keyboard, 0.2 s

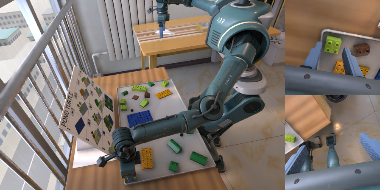R 96 445 1167, 0 100 0, 20 0 98, 110. L -100 658 329, -1 100 0, -12 0 99, 43. Base. Camera 700, -5 64 77, 100 8 0

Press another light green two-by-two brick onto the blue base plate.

L> f8
